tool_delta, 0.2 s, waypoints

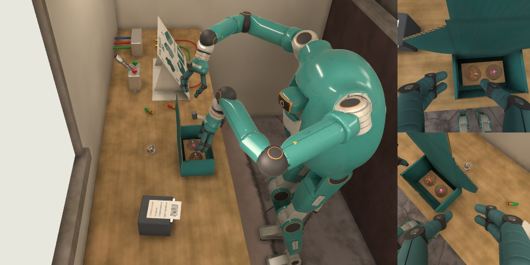R -11 921 1304, -29 89 -35, -80 -1 61, 40, tips 0 -29 146, 12 28 146, -12 28 146. L 29 965 1036, -35 93 2, 1 -1 100, 61, tips 0 39 145, 12 -38 146, -12 -39 146. Base. Camera 1129, 2 66 75, 100 -2 0

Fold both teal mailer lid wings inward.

R508504502505499490499t500500499i500500500m500501500 L503485490492500518501t500500500i500501500m500500500 B500500500
